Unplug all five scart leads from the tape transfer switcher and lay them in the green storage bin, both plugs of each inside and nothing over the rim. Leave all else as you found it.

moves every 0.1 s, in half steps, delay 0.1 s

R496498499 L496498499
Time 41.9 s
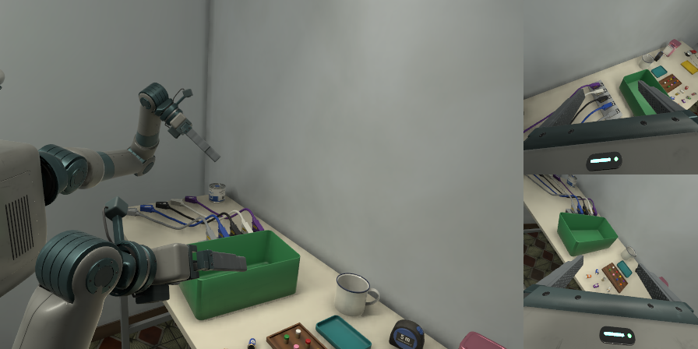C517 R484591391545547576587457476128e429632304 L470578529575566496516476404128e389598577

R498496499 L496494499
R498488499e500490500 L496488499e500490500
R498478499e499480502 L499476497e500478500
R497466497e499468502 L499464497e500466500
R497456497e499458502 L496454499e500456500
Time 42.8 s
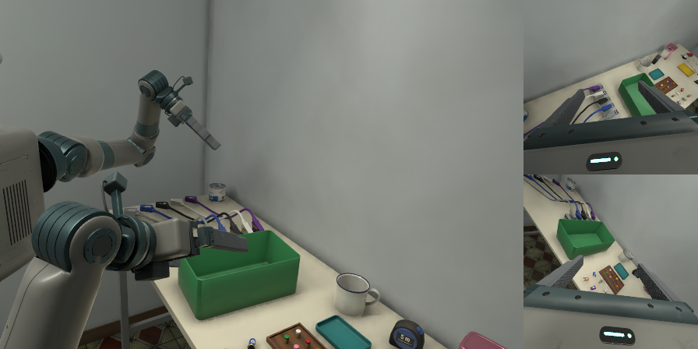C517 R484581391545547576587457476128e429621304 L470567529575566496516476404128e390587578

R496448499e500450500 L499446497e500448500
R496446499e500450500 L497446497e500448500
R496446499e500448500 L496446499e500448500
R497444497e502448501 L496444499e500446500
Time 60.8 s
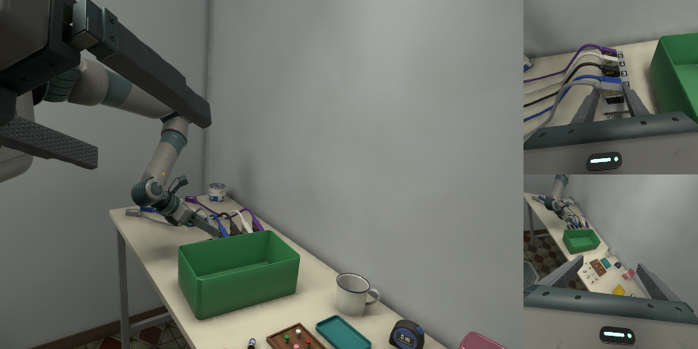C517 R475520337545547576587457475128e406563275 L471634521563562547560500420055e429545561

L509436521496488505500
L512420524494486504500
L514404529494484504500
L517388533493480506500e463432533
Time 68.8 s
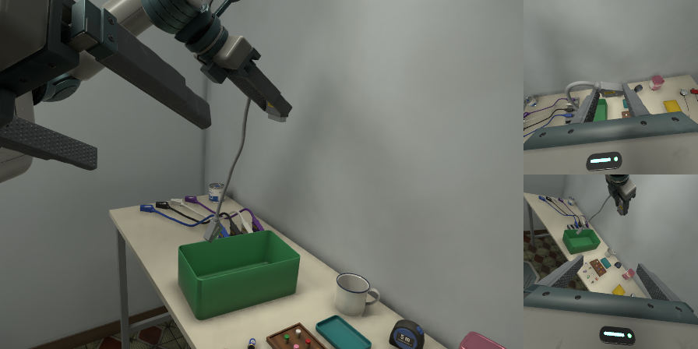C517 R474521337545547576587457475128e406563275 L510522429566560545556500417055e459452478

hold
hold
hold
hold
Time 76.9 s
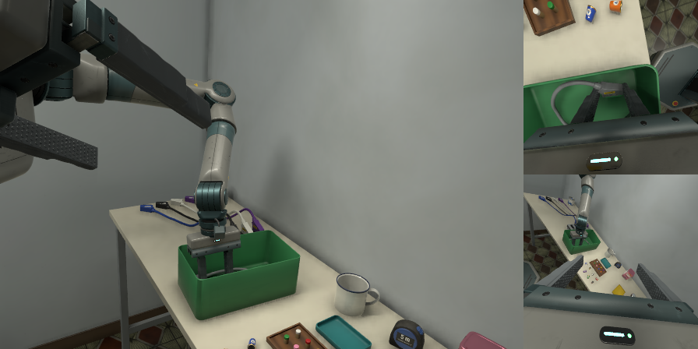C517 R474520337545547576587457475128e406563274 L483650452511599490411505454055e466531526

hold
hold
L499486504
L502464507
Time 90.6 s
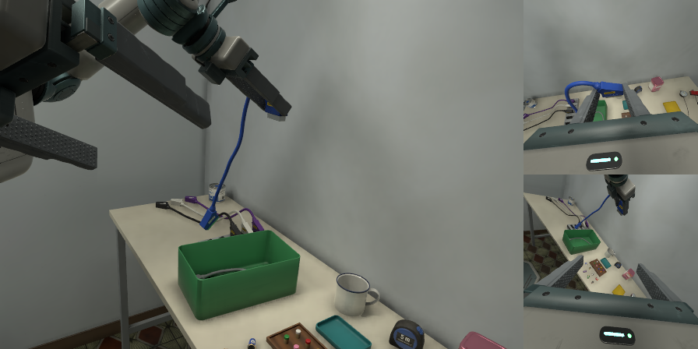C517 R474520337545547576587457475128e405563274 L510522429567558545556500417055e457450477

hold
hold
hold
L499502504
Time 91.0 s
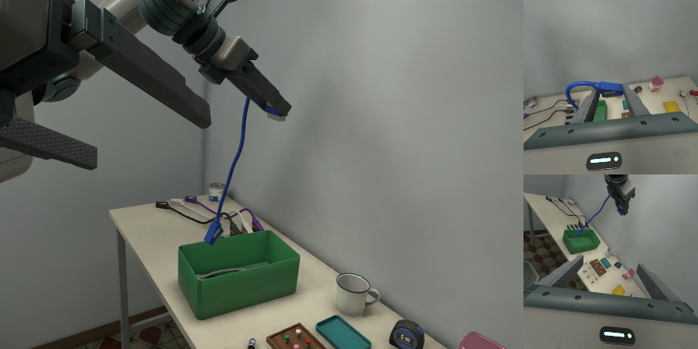C517 R474520337545547576587457475128e405563274 L510522429567558545556500417055e457450477

L499526504
L499556504
L497590503e533544476
L493612508e539554472
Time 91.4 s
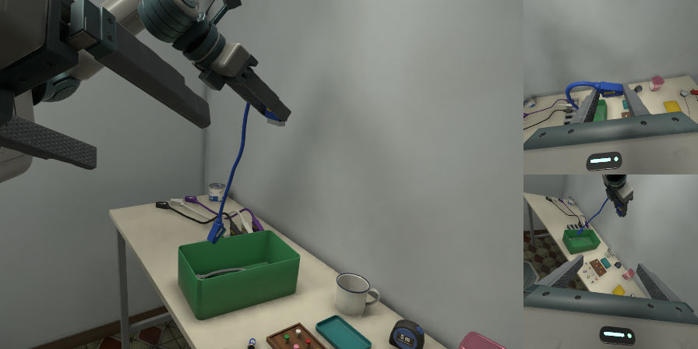C517 R474520337545547576587457475128e405563274 L510528429567558545556500417055e460454475

L468614522
L446606534499502502500
L443594540500506506500
L463590539498512510500
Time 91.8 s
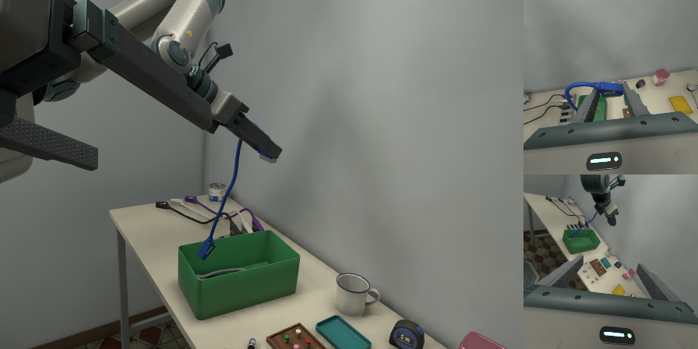C517 R475521337545547576587458475128e405563274 L506546431568558545555500417055e465460473

L496590531497522518500
L524594522493530523500
L541594516494534526500
L546592514492536527500e517570599
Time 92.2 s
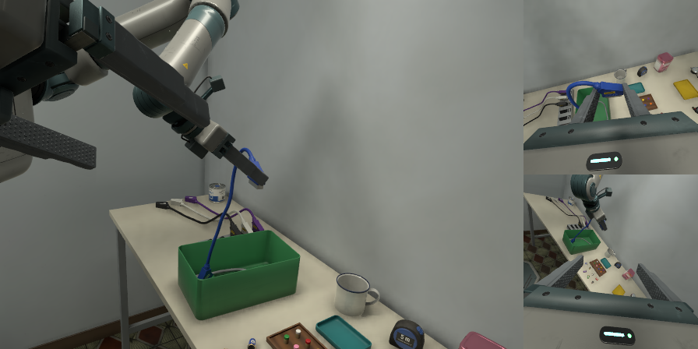C517 R474520337545547576587457475128e405563274 L505564437566566534543503410055e470472485

L546592514492536527500e515584605
L544590513492538527500e508586604
L544590515492538525500e503592602
L540588518492538525500e496586591
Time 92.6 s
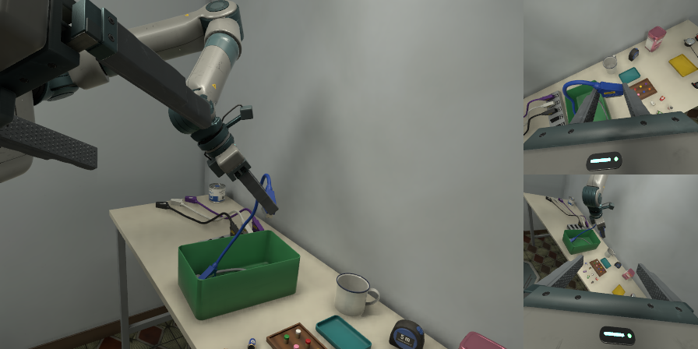C517 R474520337545547576587457475128e405563274 L513581439560578517522505403055e472486502

L534586528494536526500e490582591
L525582540496536526500e483576586
L516580553499538525500e477568586
L509576566501538524500e473550573
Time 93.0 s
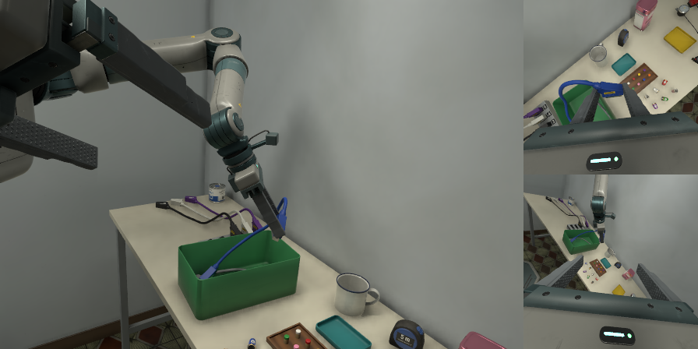C517 R475520337545547576587457475128e405563274 L519597444549587503499504400055e470499517

L503574570503536525500e474552567
L493572568505536526500e476550555
L470576561507536526500e480550546
L442582555509536525500e479556541
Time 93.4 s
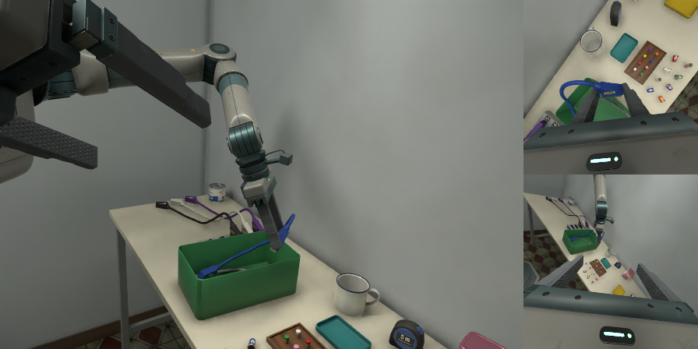C517 R474520337545547576587457475128e405563274 L520609454536593496479504402055e466506526

L418584545510536523500e482554534
L406584536510534523500
L419574520509538516500
L438568506506540511500
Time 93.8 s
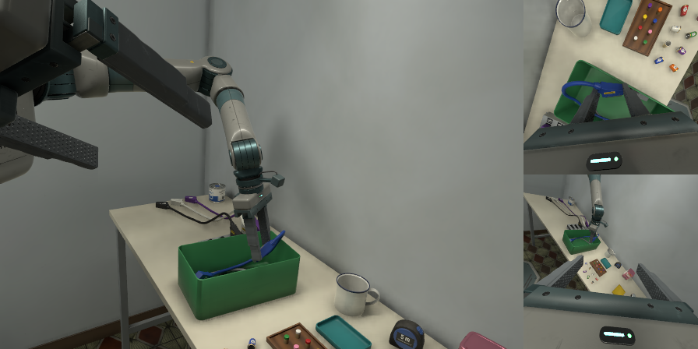C517 R475520337545547576587457475128e405563274 L508624463521598495457505410055e463515533

L458560492502544505500
L469556486501544503500
L474554483500544500500
L477552482500544500500
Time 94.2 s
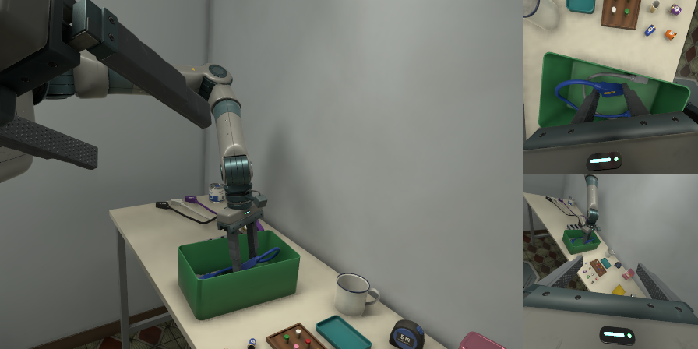C517 R475520337545547576587457475128e405563274 L499637462515599493432505427055e464521532

L477550482500544500500
L477548482500542500500
L480540486500534500500
L485530490498526499500
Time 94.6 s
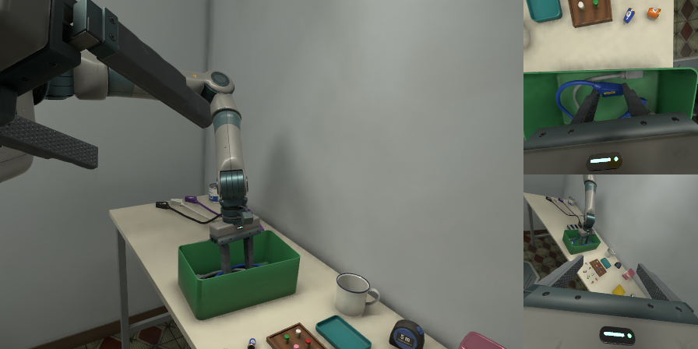C517 R474520337545547576587457475128e405563274 L496645460512599490417505444055e465525529

L491516494
hold
L496500500500502500500
hold
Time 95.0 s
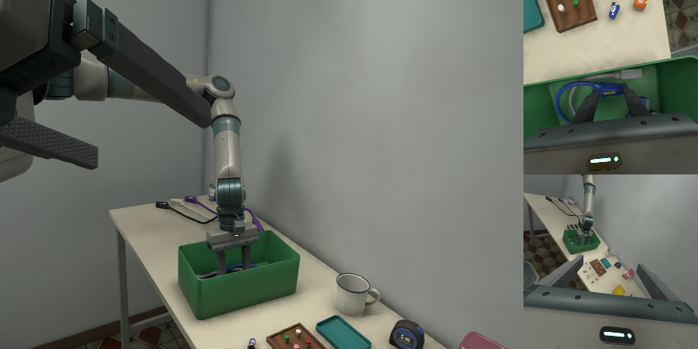C517 R474520337545547576587457475128e405563274 L494649458512599488411505454055e465527528

L498498499
L498498499500500500519
hold
hold
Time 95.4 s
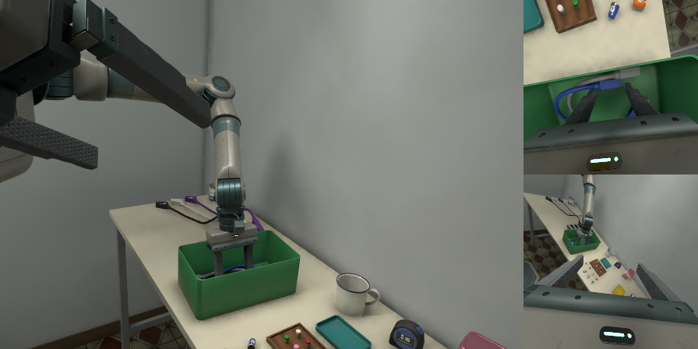C517 R474520337545547576587457475128e405563274 L494649458512599488411505454074e465527528

hold
L499494502
L500476504e502480501
L503450510
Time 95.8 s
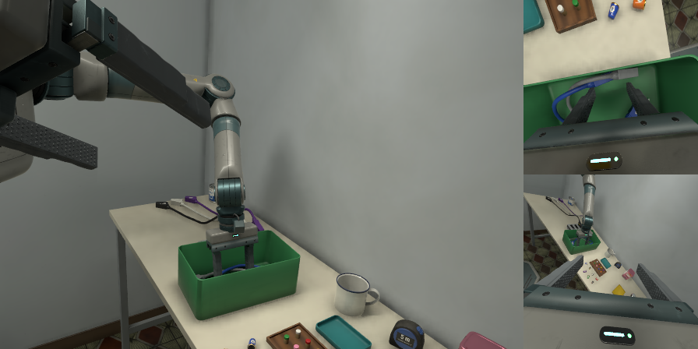C517 R474520337545547576587457475128e405563274 L494648458512599488411505454074e465526528

L504416517
L506392522501498498500
L509378532498488493500
L512378541496474488503
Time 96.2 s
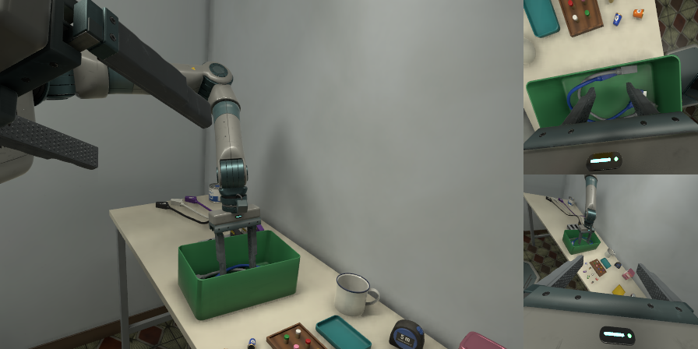C517 R475520337545547576587457475128e406563274 L495634461513598488412506454074e463518532

L506396556494466483500
L500418565495464481500e426496585
L495448562495464481500
L493472555493462480500
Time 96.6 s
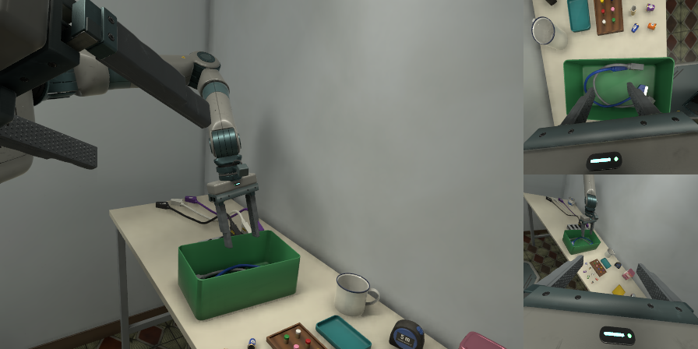C517 R474520337545547576587457475128e405563274 L496616471525596488423512437077e452511546

L490488554494460478500
L486494557494460478500
L481496564494462478500
L481494565494462478500
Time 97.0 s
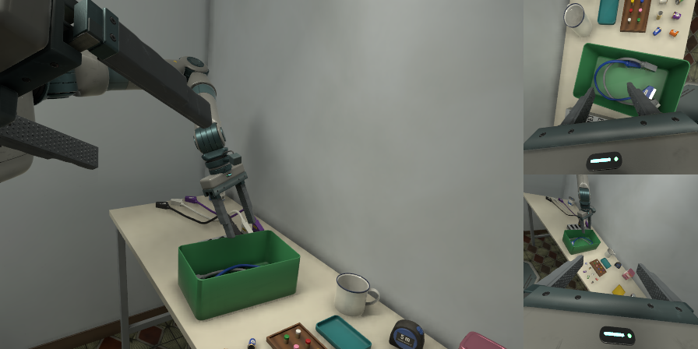C517 R475520337545547576587457475128e405563274 L495614482541591493445518419077e438517559

L479494569494462478500
L480494567494462478500
L481496570494460478500
L481496570494460478500
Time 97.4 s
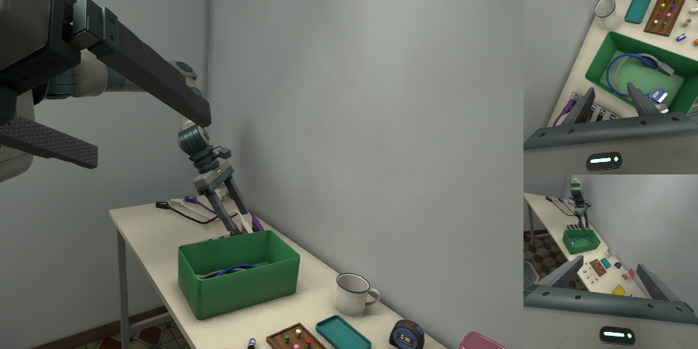C517 R474520337545547576587457476128e405563274 L491613494554584500468520407077e427521566

L479496569494462478500
L477494568494462478500
L477494568494462478500
L477494568494460478500
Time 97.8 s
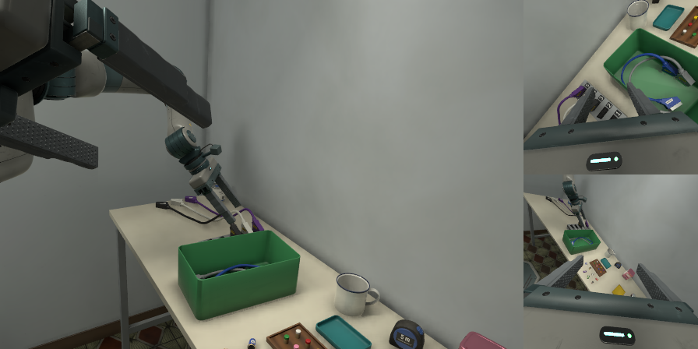C517 R474520337545547576587457475128e405563274 L488613505562578509491519402077e420523570

L477496568494460478500
L478496567495460481500
L481500559495462481500
L482508551495462479500
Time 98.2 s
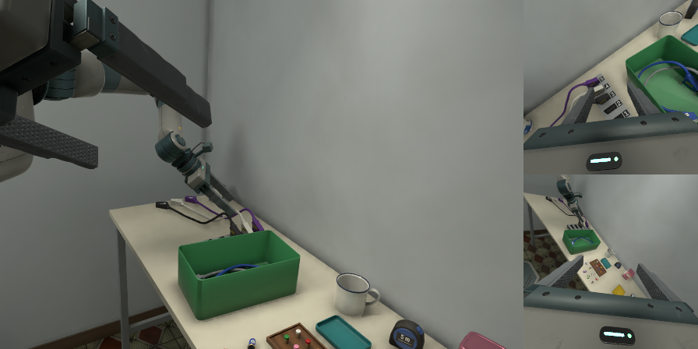C517 R474520337545547576587457475128e405563274 L485612518568569524520514403077e413525573

L479530548494462478500
L475558546494462478500
L479588532495462481500
L483606517495464481500
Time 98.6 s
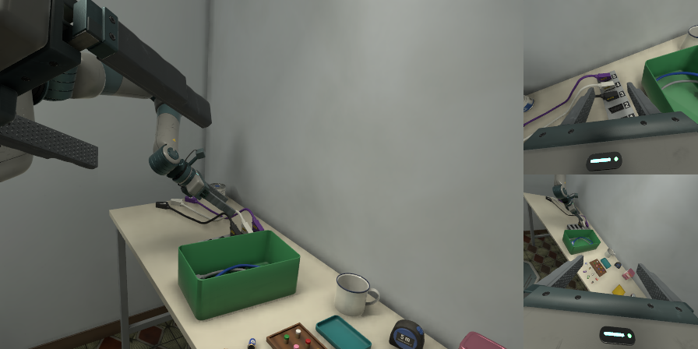C517 R474520337545547576587457475128e405563274 L481621527569562537543506410077e418532570

L495602507495472485500
L505588510496478488500
L521568519
L533554526
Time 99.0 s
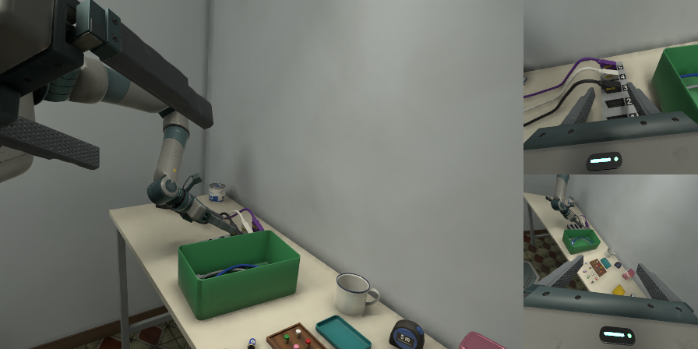C517 R475520337544548576587458476128e405563274 L482638529568557546556500417077e428544561

L538540528500498500500
L533530526
L522518515
hold
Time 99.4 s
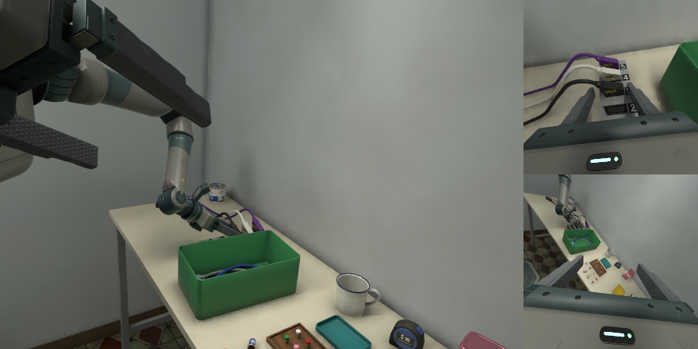C517 R474520337545547576587457475128e405563274 L488645533568557547557500418077e430546560

hold
L497498501500500500460
L497498501500500500460
L497498501500500500460
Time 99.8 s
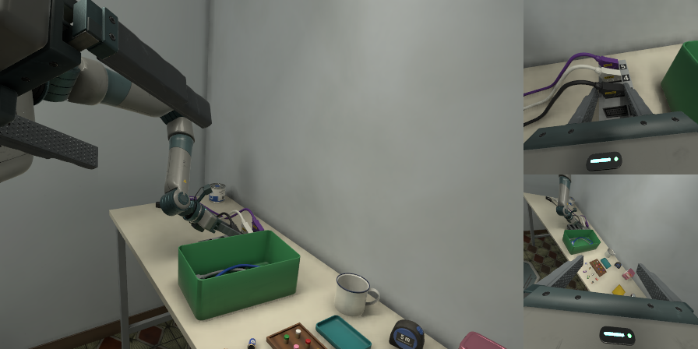C517 R474520337545547576587457475128e405563274 L489645533568557546557499418055e430546560

L497498503502500501490
L497496503502500501490
R496498500 L495492502502500501490
L495484502
L493476502
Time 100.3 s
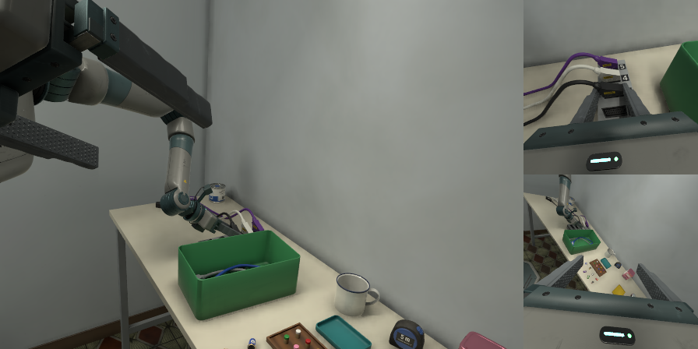C517 R475520337545548576587457476128e405563274 L489645533568558546557499418055e430546560

L493468502
L493460502
L493454502
hold
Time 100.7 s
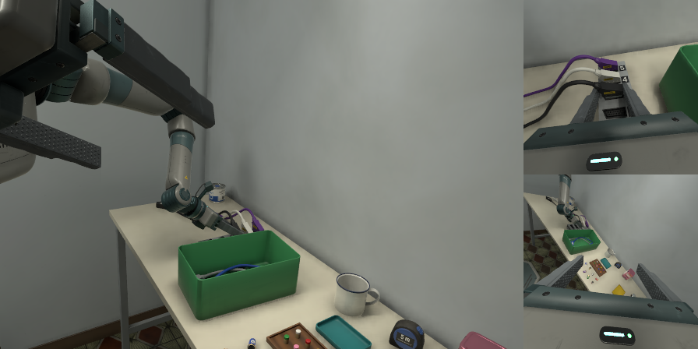C517 R474520338544547576587457476128e405563274 L488640533567558546557500418055e428543562

R498500499 L498488499501500498500
hold
hold
R498498499 L498498499
